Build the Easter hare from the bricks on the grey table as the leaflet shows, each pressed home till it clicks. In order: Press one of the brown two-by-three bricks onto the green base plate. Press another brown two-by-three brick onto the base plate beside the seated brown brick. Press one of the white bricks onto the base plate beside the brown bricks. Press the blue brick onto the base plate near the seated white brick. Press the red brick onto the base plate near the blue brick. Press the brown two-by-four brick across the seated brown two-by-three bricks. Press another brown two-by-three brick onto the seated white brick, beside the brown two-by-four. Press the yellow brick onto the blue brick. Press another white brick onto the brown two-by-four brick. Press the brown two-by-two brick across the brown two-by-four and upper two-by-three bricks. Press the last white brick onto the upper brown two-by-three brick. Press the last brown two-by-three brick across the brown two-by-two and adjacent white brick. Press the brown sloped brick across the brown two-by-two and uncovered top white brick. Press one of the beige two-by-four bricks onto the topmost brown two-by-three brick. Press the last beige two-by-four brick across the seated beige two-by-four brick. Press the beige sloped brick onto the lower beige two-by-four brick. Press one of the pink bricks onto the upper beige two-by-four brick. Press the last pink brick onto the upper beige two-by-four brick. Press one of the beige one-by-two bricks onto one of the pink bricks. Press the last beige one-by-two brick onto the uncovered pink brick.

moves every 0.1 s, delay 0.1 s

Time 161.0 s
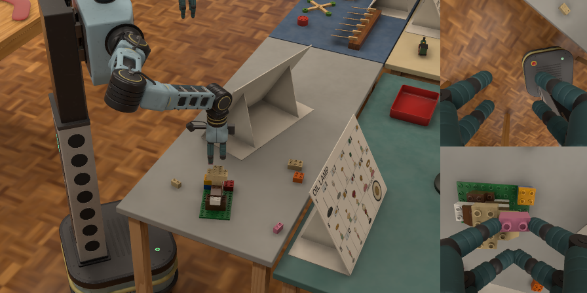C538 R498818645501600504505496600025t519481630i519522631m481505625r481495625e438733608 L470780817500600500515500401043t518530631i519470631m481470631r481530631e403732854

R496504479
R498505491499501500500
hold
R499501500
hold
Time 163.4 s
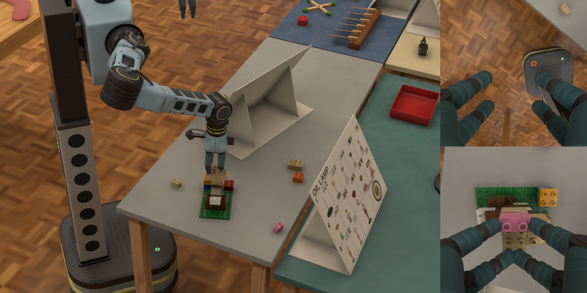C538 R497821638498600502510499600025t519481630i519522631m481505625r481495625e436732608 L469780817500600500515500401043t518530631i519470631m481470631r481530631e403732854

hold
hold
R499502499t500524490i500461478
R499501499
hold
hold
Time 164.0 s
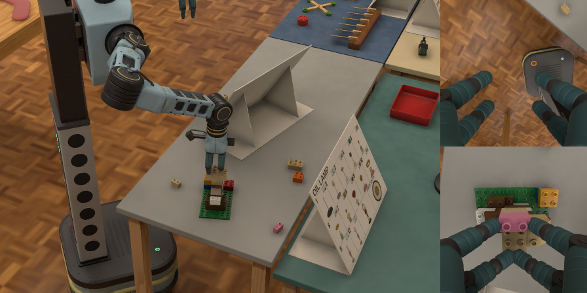C538 R497822638498600502510499600025t519481630i519522631m481505625r481495625e437732608 L470780817500600500515500401043t518530631i519470631m481470631r481530631e403732854

R499500499t500518493i500469485m500486492r500514492
R499499499t500506499i500489497m500495498r500505498
R499498499t500499500i500501500m500501500r500499500
R499496500
R499490500t500497500i500502500m500502500r500498500
R501483499t500496500i500503500m500506501r500494501
R506482495499502499500t500490500i500509499m500517503r500484503
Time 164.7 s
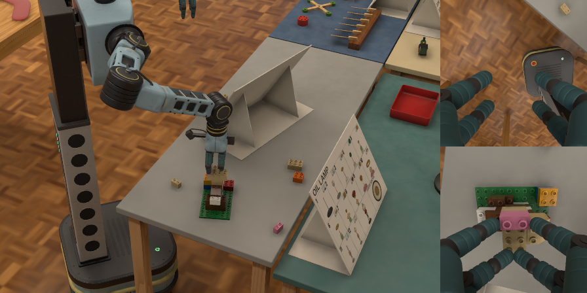C538 R497820638498600502510499600031t519478630i519525631m481508626r481492626e436732608 L470780817500600501515501401043t518530631i519470631m481470631r481530631e403732854

R515488490499504499500t500493501i500505500m500518504r500482504
R528501481498508497500m500516504r500485504
R540514473497512495500r500490502
R550525466496515493500m500506501
R556532462495517493500
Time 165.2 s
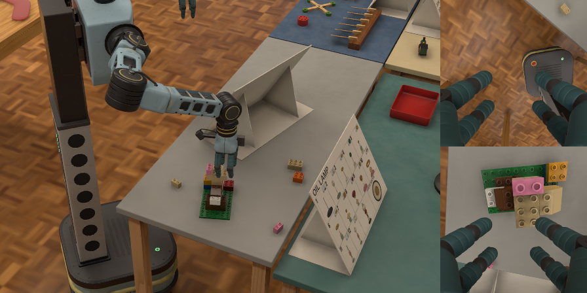C538 R507819631502600499519500598044t519470631i519530631m481527631r481473631e439733608 L470780817500600500515500401043t518530631i519470631m481470631r481530631e403732854

R559536460495518492500
R560537460495519491500
R558537460495518490500
R556535462495518490500
R549531466495518489500
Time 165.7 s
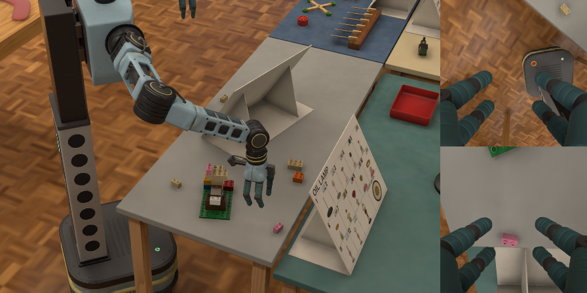C538 R532834615510599492544502590044t519470631i519530631m481530631r481471631e456744610 L470780817500600501515501401043t518530631i519470631m481470631r481530631e403732854

R541526472496517490500
R530519479496514491500
R521513485497510493500
R511507492498506495500
hold
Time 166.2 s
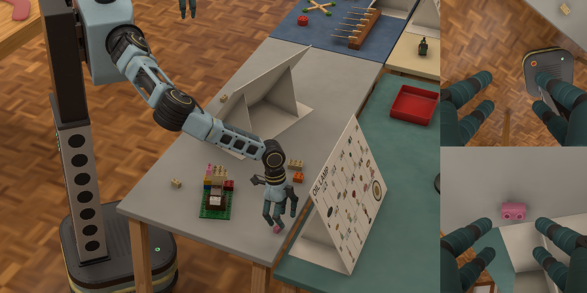C538 R547843605519597485561500579044t519470631i519530631m481530631r481471631e468754616 L470780817500600501515501401043t518530631i519470631m481470631r481530631e403732854

hold
hold
R499507500
R498514499
R498519500
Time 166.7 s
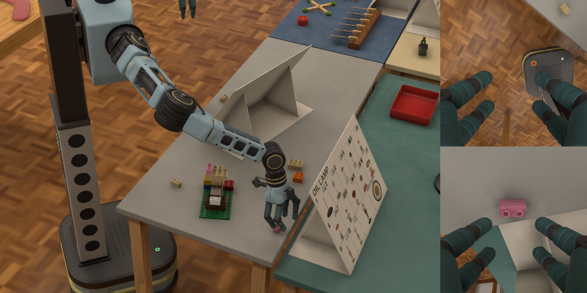C538 R548845604520597484562500578044t519470631i519530631m481530631r481471631e469755617 L470780817500600501515501401043t518530631i519470631m481470631r481530631e403732854

R498517500t500507500i500494500m500494500r500505501
R499512501t500513500i500488500m500488500r500511501
R499506500t500513500i500488500m500488500r500512500
R499502501t500506500i500489500m500489500r500508500
Rt500500499i500500499m500495500r500506499
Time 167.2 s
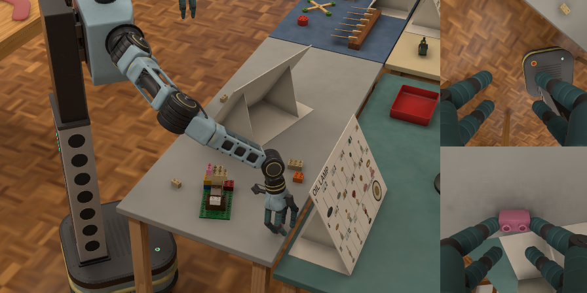C538 R547851604520597484562500578028t519479632i519523632m481519631r481481631e471758619 L470780817500600501515501401043t518530631i519470631m481470631r481530631e403732854

Rt500507497i500491497m500495498r500506498
R499499500t500517494i500477491m500483492r500519492
R497492502499499500500t500525489i500465483m500472484r500529484
R493483505499497500500t500528487i500460478m500472482r500529482
R484473514500492500500m500478486r500522485
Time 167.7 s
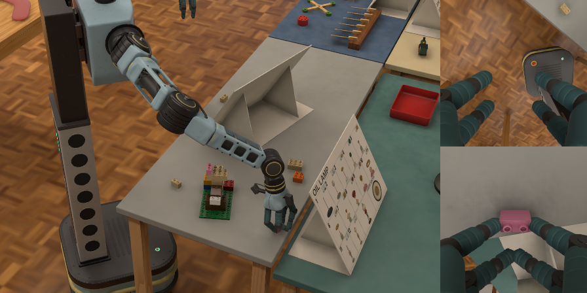C538 R547850604520597484562500579025t519481631i519523631m481506626r481495626e471758619 L470780816500600501515501401043t518530631i519470631m481470631r481530631e403732854

R473465522501487500500t500526488r500521486
R460459532501483500500
R452455538502481500500
R447453543502479500500e447462483
R445453545502478500500
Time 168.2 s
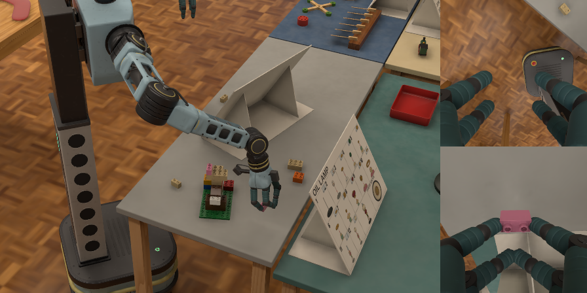C538 R534835615524596489545499589025t519482631i519523631m481505626r481495626e458745611 L470780816500600501515501401043t518530631i519470631m481470631r481530631e403732854

R445456545502478500500
R447460543502479501500
R454468538502480501500
R461476532502483501500
R473490522502488501500
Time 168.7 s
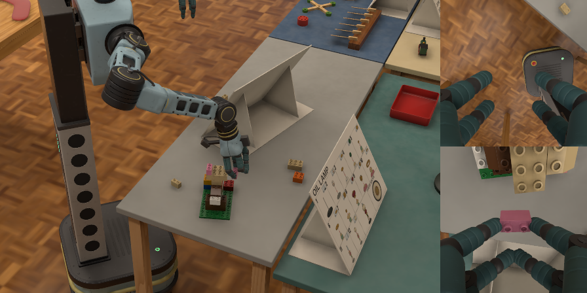C538 R514818633527596498517498599025t519482631i519523631m481505626r481495626e437732608 L469780817500600501515501401043t518530631i519470631m481470631r481530631e403732854

R484501513
R492506506
hold
hold
R498500500
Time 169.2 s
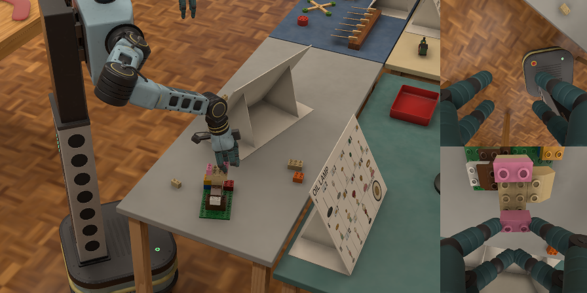C538 R509818637526597501509497600025t519482631i519523631m481505626r481495626e433729609 L470780817500600501515501401043t518530631i519470631m481470631r481530631e403732854

hold
hold
R498502499499499501500
R498503499499499502500
R497504499
R497504499499500501500
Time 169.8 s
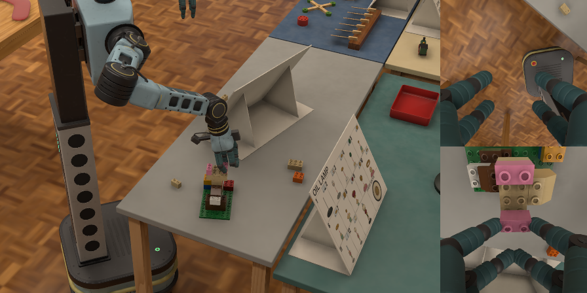C538 R508818637525597501508497600025t519482631i519523631m481505626r481495626e433729609 L470780817500600500515501401043t518530631i519470631m481470631r481530631e403732854

R499503499
R501501498
R502500500
R501500502
R498500502
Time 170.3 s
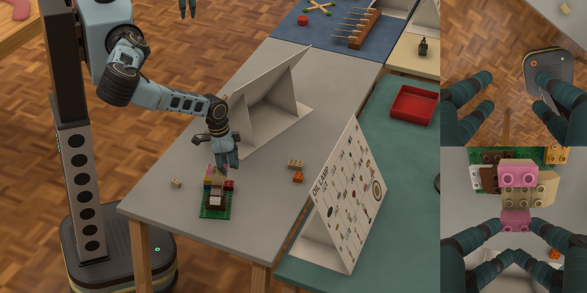C538 R508820637524597500508498600025t519482631i519523631m481505626r481495626e434729608 L469780817500600500515500401043t518530631i519470631m481470631r481530631e403732854

R496500501
R497502500
R499504499
R500505499
R500506499
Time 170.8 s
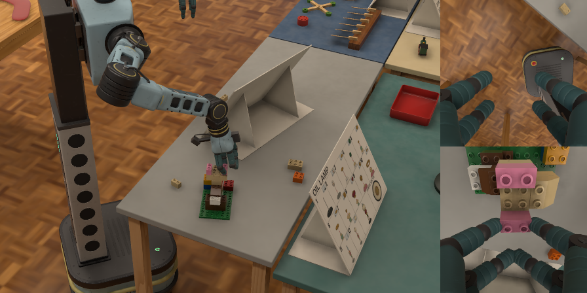C538 R508820637524597500508498600025t519482631i519523631m481505626r481495626e434729608 L470780817500600500515500401043t518530631i519470631m481470631r481530631e403732854

hold
hold
R499502500t500525489i500460477
R499501500
hold
hold
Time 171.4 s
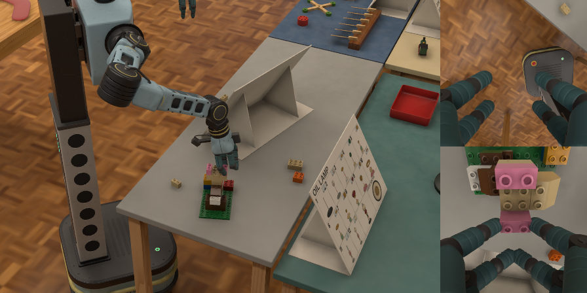C538 R508821637524597500508498600025t518482631i519522631m481505626r481495626e435730608 L470780817500600500515500401043t518530631i519470631m481470631r481530631e403732854

hold
R499500499t500519492i500468485m500484490r500516490
R500499499t500507498i500488497m500494497r500506497
R500498499t500499500i500501500m500501500r500499500
R500496500
R499490500t500497500i500502500m500502500r500498500
R499482502t500496500i500504500m500506501r500494501
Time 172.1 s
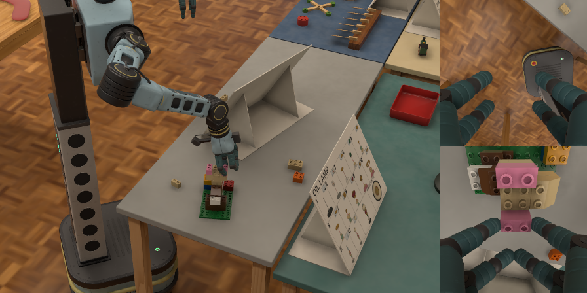C538 R508820637524597500508498600030t518480631i519525632m481507627r481493627e434730608 L470780817500600501515501401043t518530631i519470631m481470631r481530631e403732854

R500475508500499500500t500488500i500510499m500517503r500482503e492500500
R502470518500497500500t500492500i500506499m500518503r500481503
R504465533501494500500i500501500m500515503r500484503
R507459546502490500500i500498500m500509502
R509454556503485500500m500505501r500495501
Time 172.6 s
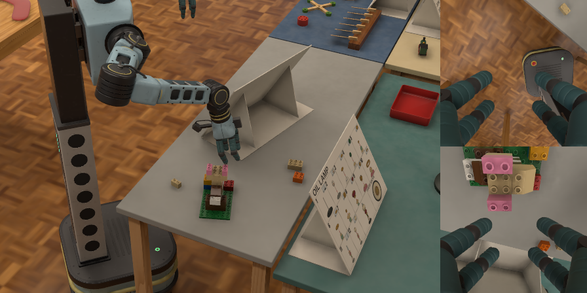C538 R509809644524597501504498600045t518470631i519531631m481526630r481474630e432729609 L469780817500600501515501401043t518530631i519470631m481470631r481530631e403732854

R510451561503480500500m500503501
R509450565504477499500r500498500
R508450566505474499500
R506453566505473498500m500501500
R504458565505472498500
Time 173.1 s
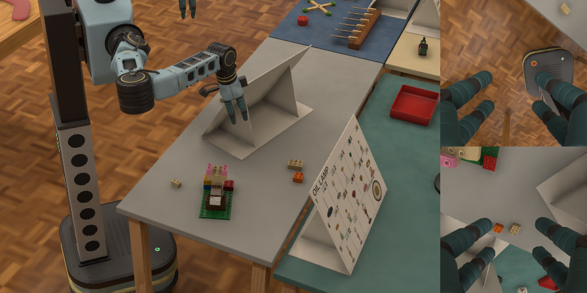C538 R513789669523597512475493597044t518470631i519530631m481530631r481470631e444735608 L470780817500600501515501401043t518530631i519470631m481470631r481530631e403732854

R501466562505472498500
R498475558505472498500
R494486552505472497500
R489496548505472497500
R484507547505473497500
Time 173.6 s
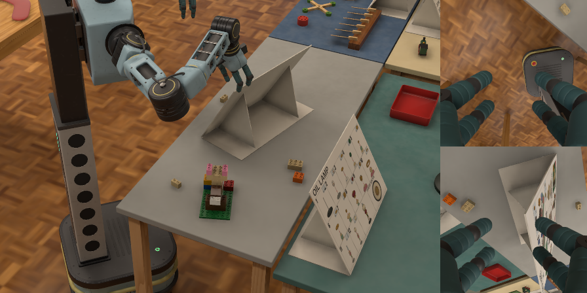C538 R513777694518595526440489579044t518470631i519530631m481530631r481470631e465744614 L470780817500600501515501401043t518530631i519470631m481470631r481530631e403732854

R480516549506473496500
R475527553506473496500e524516518
R471535557506473495500e526520523
R468542559505473495500e528524526
R467546560505473495500
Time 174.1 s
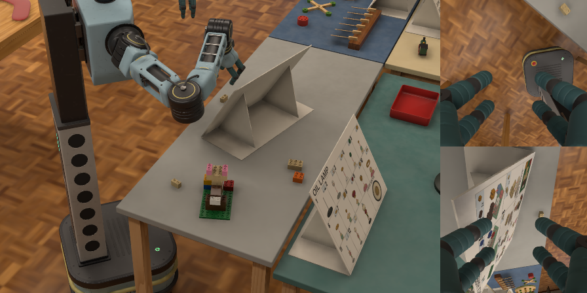C538 R504787716510592538414489549044t518470631i519530631m481530631r481470631e476751622 L470780817500600501515501401043t518530631i519470631m481470631r481530631e403732854

R466549559505473495500
R466550558506473494500
R466550557506474494500
R467548554505476494500
R470542548504479494500
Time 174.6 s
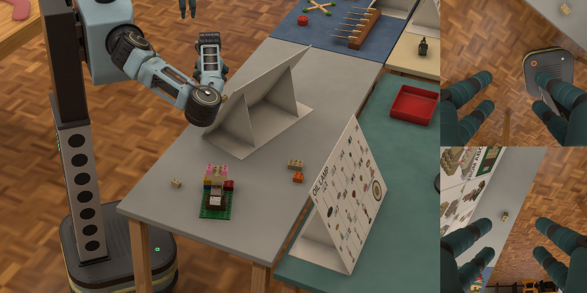C538 R491807740500589546401494512044t518470631i519530631m481530631r481470631e487765637 L470780817500600501515501401043t518530631i519470631m481470631r481530631e403732854

R474536540504483495500
R481527530503488496500
R487519520502492497500
R493510511
R496505504501498499500
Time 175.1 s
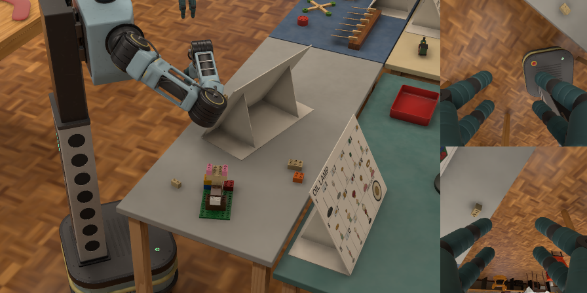C538 R482820755495587549400499492044t518470631i519530631m481530631r481470631e490776651 L469780817500600500515500401043t518530631i519470631m481470631r481530631e403732854

hold
hold
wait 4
R500499498
hold
hold
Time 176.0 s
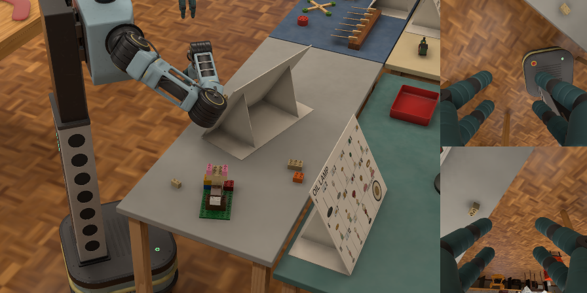C538 R482820755495587550400500491044t518470631i519530631m481530631r481470631e490777652 L470780817500600500515500401043t518530631i519470631m481470631r481530631e403732854

R499500499
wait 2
B499499497
B498498490
B495495479
B492492467
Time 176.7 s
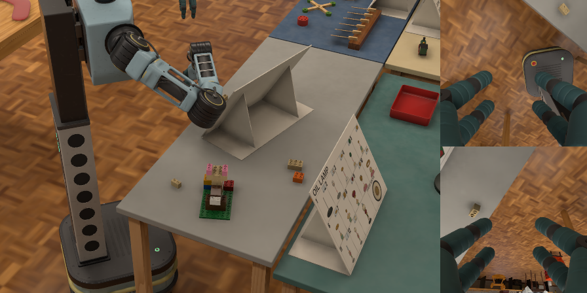C538 R482821754496587549400500492044t518470631i519530631m481530631r481470631e489777650 L470780816500600500514500401043t518530631i519470631m481470631r481530631e404732853

B489489456
B486488447
B484486438
B482484431
B481483425
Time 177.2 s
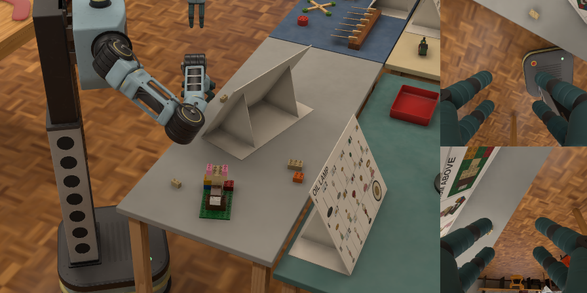C538 R482821732504587550400500508044t518470631i519530631m481530631r481470631e471777629 L480780795500600500498500400043t518530631i519470631m481470631r481530631e421732843

B480482421
B479481418
B479481418
B479482419
B480483422
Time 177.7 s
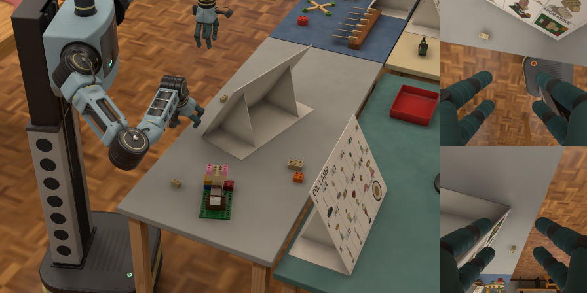C538 R472821696518587546407500536044t518470631i519530631m481530631r481470631e433777600 L489780757500600500469500405043t518530631i519470631m481470631r481530631e446732820

B481483427
B483484433
B485486440
B487489449
B489491459
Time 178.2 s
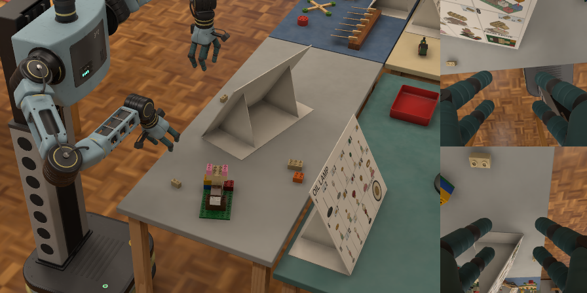C538 R455820667529587540419500559044t518470631i519530631m481530631r481470631e393777585 L487780722500600501446501416043t518530631i519470631m481470631r481530631e462732793

B492493470
B496495481
hold
hold
hold
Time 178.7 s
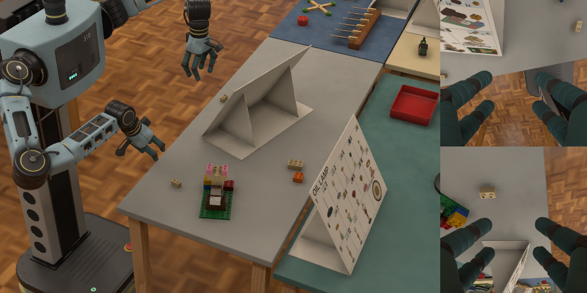C538 R447820658533587537425500567044t518470631i519530631m481530631r481470631e377777581 L484780709500600500438501422043t518530631i519470631m481470631r481530631e466732783

hold
hold
hold
hold
hold
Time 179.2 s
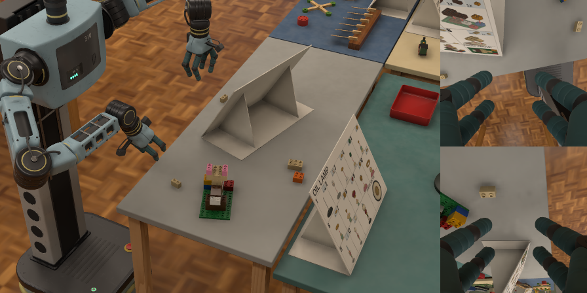C538 R447820658533587537425500567044t518470631i519530631m481530631r481470631e377777582 L484780709500600500438500421043t518530631i519470631m481470631r481530631e466732783

hold
hold
R503504500
R509511501500499500500
R517520502
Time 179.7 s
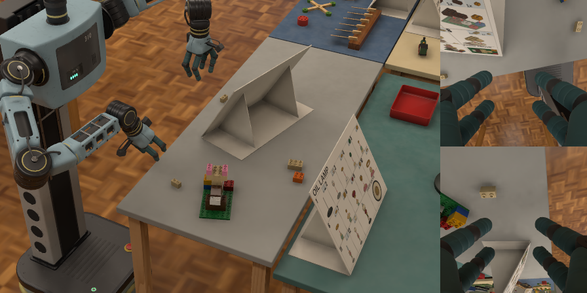C538 R448821658533587537425500567044t518470631i519530631m481530631r481470631e377777582 L484780709500600500438500421043t518530631i519470631m481470631r481530631e466732783

R524528503500498500500
R530535503
R533539503500498499500
R532537503
R528532502500498499500
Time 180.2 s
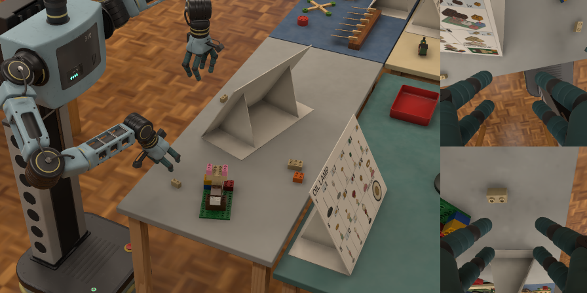C538 R460834659531587538424499564044t518470631i519530631m481530631r481470631e384781587 L484780709500600500438500421043t518530631i519470631m481470631r481530631e466732783

R521524502
R514516501
R507509501
hold
hold
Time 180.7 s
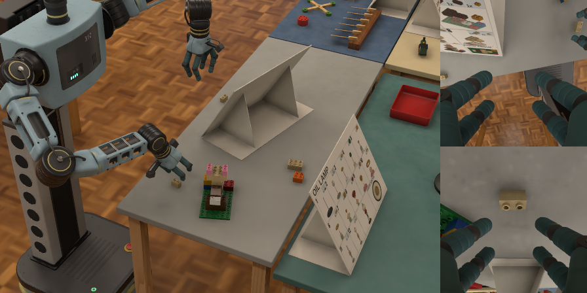C538 R467843660531587539422500563044t518470631i519530631m481530631r481470631e389785593 L484780709500600500438500421043t518530631i519470631m481470631r481530631e466732783

hold
R498508499 L500504506
R498516499 L502510513
R498520499 L504520524500499500500
R498518500t500506500i500494500m500494500r500506500 L506529534
R499513500t500512500i500488500m500488500r500512500 L508538545500498500500
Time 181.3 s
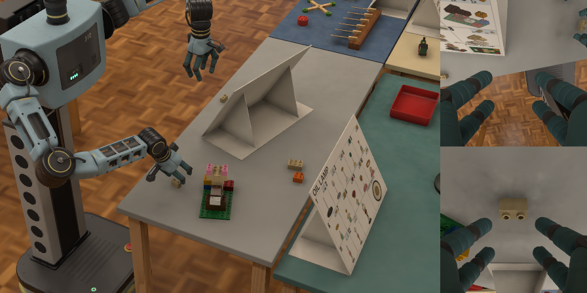C538 R467847660531587539423500563044t518470631i519530631m481530631r481470631e388786594 L485783713500600500438500421043t518530631i519470631m481470631r481530631e464735786

Rt500512500i500488500m500488500r500512500 L509544552
R499503500 L510547557
Rt500505498i500489496m500491497r500508497 L511549559500498499500
Rt500514494i500475489m500479490r500520491 L511550559
R499500500t500523488i500463479m500469481r500530482 L512550560501498499500
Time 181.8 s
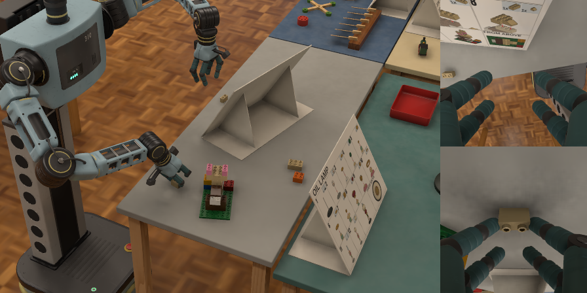C538 R467850660532587539423500563027t518479631i519522632m481517631r481483630e388787595 L490801733500600499440499420043t518530631i519470631m481470631r481530631e451745800

R499492499i500464481m500475485r500525485 L512550560501498500500
R501483500500502499500t500526488i500462479m500480488r500520488 L512549560501498499500e474510511
R506472502500506499500t500525489 L511549560501498499500e480509508
R513466506501510500500 L511549559501498499500e485506506
R522466510501515500500 L511548558e491505503
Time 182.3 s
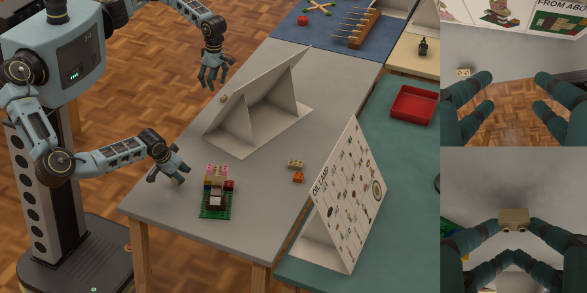C538 R468846660533587538424500565025t518480630i519521631m481505625r481494626e389786594 L495822758499600500442499418043t518530631i519470631m481470631r481530631e438750807

R528469512501519500500 L511546556500498499500e498501501
R532472510501522500500 L510540549
R532473505501523500500 L508533541501498499500
R533470496501524500500e523490515 L506523530
R533467487501524500500 L504515520
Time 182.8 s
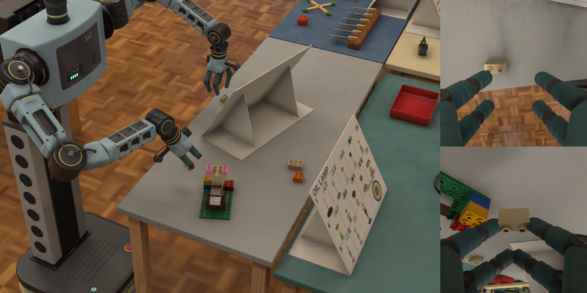C538 R479833664541586529444499583025t518480630i519521631m481505626r481494626e397785600 L499840780499600499444499417043t518530631i519470631m481470631r481530631e437750807

R534463477501524499500 L502508511
R534460469501524499500
R534458462500524500500
R534457458500523500500
R532463459500523500500
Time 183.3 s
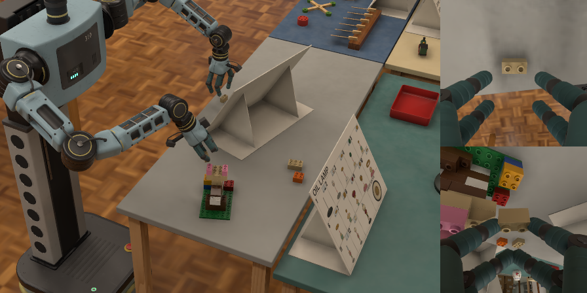C538 R494819654548586515475498597025t518480630i519521631m481505626r481494626e404778603 L501845786500600500445500416043t518530631i519470631m481470631r481530631e438750806

R528471462501522500500
R523485469501519500500
R517497476500514500500
R510508485500509499500
R504513492
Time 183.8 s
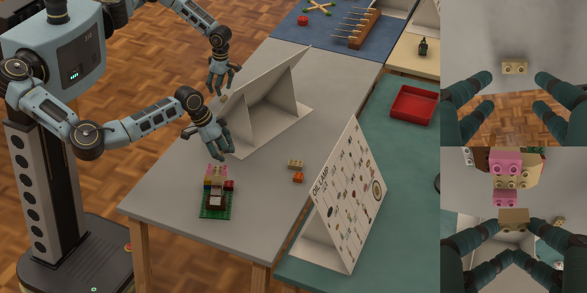C538 R506808639550587501503497600025t518480630i519521631m481505626r481494626e410772605 L501845785500600500445500417043t518530631i519470631m481470631r481530631e438750806

R500511497
hold
hold
hold
hold
